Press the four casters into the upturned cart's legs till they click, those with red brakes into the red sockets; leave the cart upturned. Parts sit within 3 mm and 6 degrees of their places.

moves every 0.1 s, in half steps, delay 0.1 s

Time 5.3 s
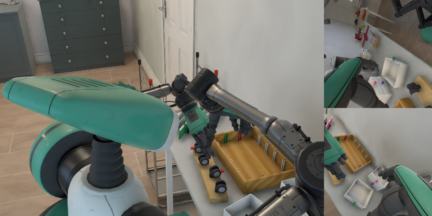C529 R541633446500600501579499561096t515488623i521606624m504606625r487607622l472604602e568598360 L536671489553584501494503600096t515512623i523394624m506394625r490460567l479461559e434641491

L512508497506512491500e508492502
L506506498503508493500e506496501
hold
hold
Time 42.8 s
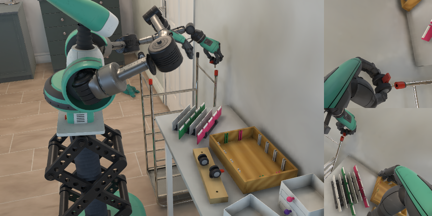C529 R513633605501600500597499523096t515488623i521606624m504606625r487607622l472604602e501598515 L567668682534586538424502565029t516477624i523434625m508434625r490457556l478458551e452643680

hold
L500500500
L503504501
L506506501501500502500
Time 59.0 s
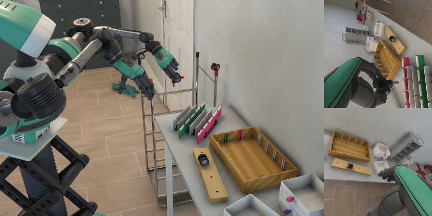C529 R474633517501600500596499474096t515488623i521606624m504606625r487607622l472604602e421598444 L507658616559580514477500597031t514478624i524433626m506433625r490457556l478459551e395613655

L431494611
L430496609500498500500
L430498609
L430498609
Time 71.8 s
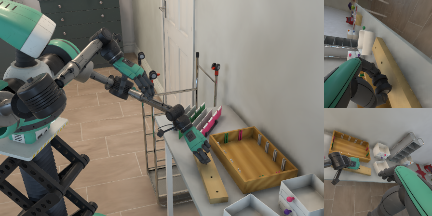C529 R474633517501600500596499474096t515488623i521606624m504606625r487607622l472604602e421598444 L539712529556582512479500598031t515479625i523433625m507434625r491460558l479460553e448669604

L503424501
L506410501500498500500r500498499l500499499
L508400502500496500500
L511394502500494500500
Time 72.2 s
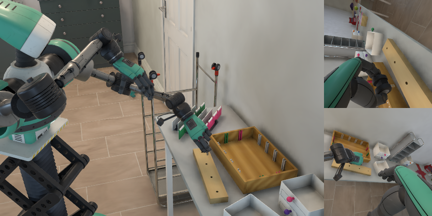C529 R474633517501600500596499474096t515488623i521606624m504606625r487607622l472604602e421598444 L540696529556582513478500598031t515479625i523433625m507434625r490458556l478459551e451663605

L516394502501492502500
L518396502499490503500
L518394502499490503500e527450483
L518394502499492503500
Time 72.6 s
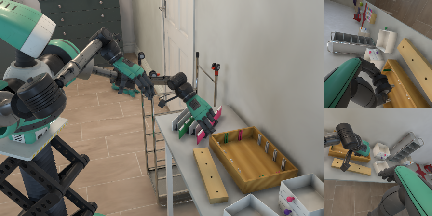C529 R474633517501600500596499474096t515488623i521606624m504606625r487607622l472604602e421598444 L543673529554583515472500596031t515479625i523433625m507434625r490457556l478459551e456655602

L519394504500492500500
L517404504500492500500
L514416503500492500500
L511432502500494500500
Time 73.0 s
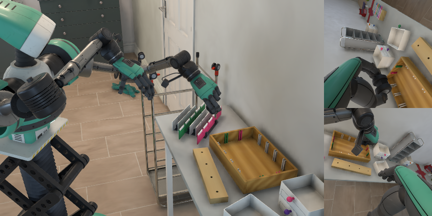C529 R474633517501600500596499474096t515488623i521606624m504606625r487607622l472604602e421598444 L546652530552583518467500594031t515479625i523433625m507434625r490457556l478459551e461644597

L508450502500496500500
L506470501
L502488499500498500500
hold
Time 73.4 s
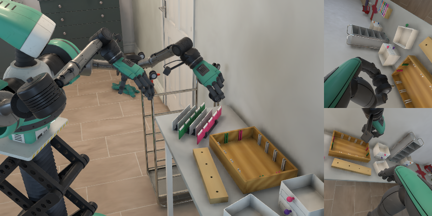C529 R474633517501600500596499474096t515488623i521606624m504606625r487607622l472604602e421598444 L548644531551584520464500593031t515479625i523433625m507434625r490457556l478459551e462640595

Lt500484496
hold
B501502501
L498498501 B501507504
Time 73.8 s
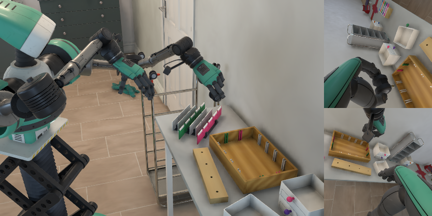C529 R474633517501600500596499474096t515488623i521606624m504606625r487607622l472604602e421598444 L548644530551583520464500593031t515479624i523433625m507434625r490457556l478459551e462640595

B502514508
B503522512
L503500508498500501500 B504529516
B504536520
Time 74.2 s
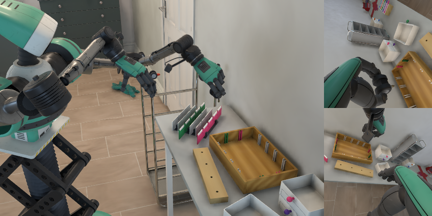C529 R477633526501600500597499476096t515488623i521606624m504606625r487607622l472604602e427598454 L550643541551583522461500592031t515479624i523433625m507434625r490457556l478459551e464640606

L500500504 B505542524
B506547527
B506552530
B506557533
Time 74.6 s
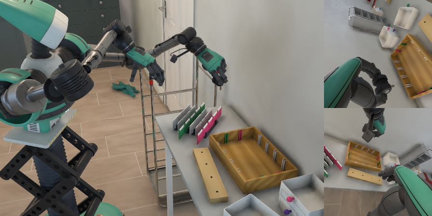C529 R484633552501600500599499483096t515488623i521606624m504606625r487607622l472604602e440598477 L556643572549584525455500589031t515479624i523433625m507434625r490457556l478459551e465640632

B507562536
B508565537
B508567538
B507568539
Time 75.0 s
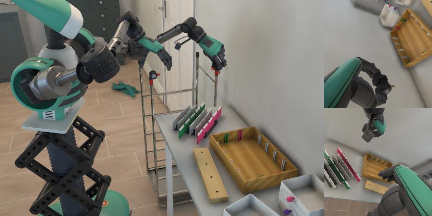C529 R491633589501600500600499494096t515488623i521606624m504606625r487607622l472604602e456598511 L561644618546584530445500584031t515479624i523433625m507434625r490457556l478459551e463640667

B507569540
B507568539
B507567538
B507566538
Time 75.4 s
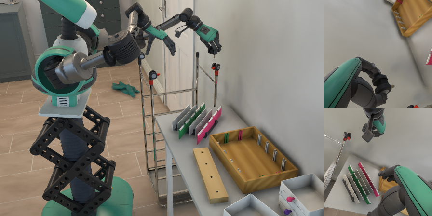C529 R494633631501600500600499506096t515488623i521606624m504606625r487607622l472604602e468598549 L560644667542584535436500577031t515479624i523433625m507434625r490457556l478459551e457640705

B507564536
B507560534
B507555532
B506550529
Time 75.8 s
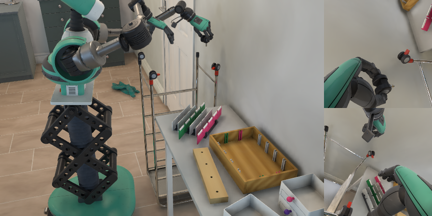C529 R492633669501600500599499516096t515488623i521606624m504606625r487607622l472604602e475598584 L554644712538584539428500570031t515479624i523433625m507434625r490457556l478459551e448640738

B505545526
B505539522
B504532519
B503525515
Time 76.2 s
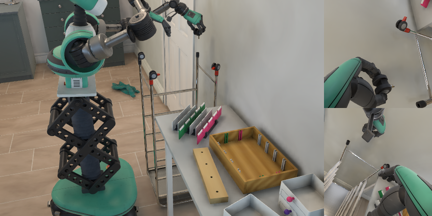C529 R488633695501600500597499523096t515488623i521606624m504606625r487607622l472604602e477598607 L547644743535584542423501564031t515479624i523433625m507434625r490457556l478459551e440640759

B502518511
B502511506
hold
hold
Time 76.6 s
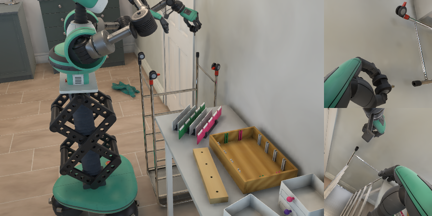C529 R486633705501600500597499526096t515488623i521606624m504606625r487607622l472604602e478598614 L544644754534584542422501562031t515479624i523433625m507434625r490457556l478459551e437640765

hold
hold
hold
L502514506498498501500
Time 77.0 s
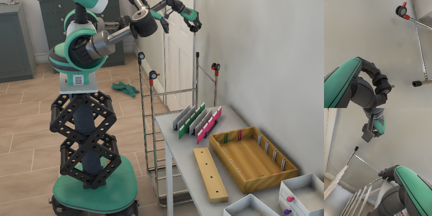C529 R487633704501600500597499526096t515488623i521606624m504606625r487607622l472604602e478598614 L544644753534584543422500562031t515479624i523433625m507434625r490457556l478459551e438640765

L507530507
L513552508498496504500
L518566512496496505500
L518576512496496505500
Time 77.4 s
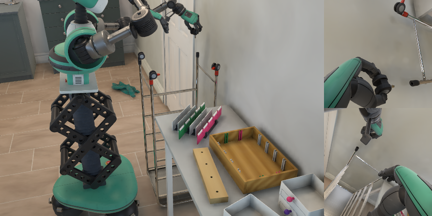C529 R486633704501600500597499526096t515488623i521606624m504606625r487607622l472604602e478598614 L546652755531585542420500560031t515479624i523433625m507434625r490457556l478459551e438644764

L517574511
L512560507498498501500
L508540505
L503518501
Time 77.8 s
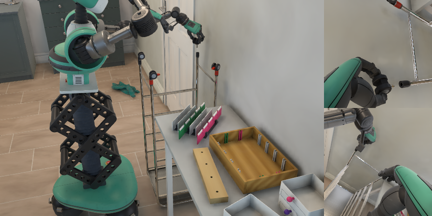C529 R487633704501600500597499526096t515488623i521606624m504606625r487607622l472604602e478598614 L549666757529587541419499559031t515479624i523433625m507434625r490457556l478459551e438648762

hold
L499498498
hold
hold
hold
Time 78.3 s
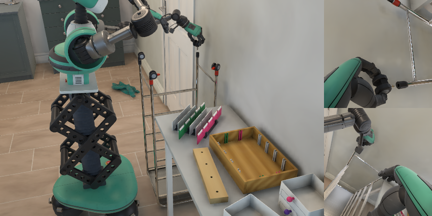C529 R487633704501600500597499526096t515488623i521606624m504606625r487607622l472604602e478598614 L549668757529587541419499559031t515479624i523433625m507434625r490457556l478459551e438648762

hold
L499496498
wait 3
L499502498
L500506500
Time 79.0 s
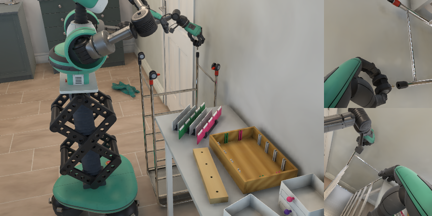C529 R487633704501600500597499526096t515488623i521606624m504606625r487607622l472604602e478598614 L549668757529587541419499559031t515479624i523433625m507434625r490457556l478459551e438648762

L500508500
L500508500
L500510500499500498500
L500510500
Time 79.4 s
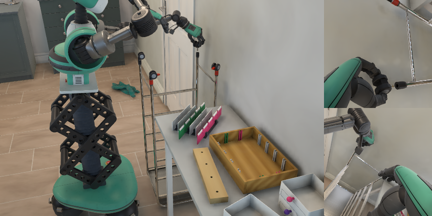C529 R487633704501600500597499526096t515488623i521606624m504606625r487607622l472604602e478598614 L550670757529587541419500559031t515479624i523433625m507434625r490457556l478459551e437649762

L500508500
L500506500
L499508498
L499510498
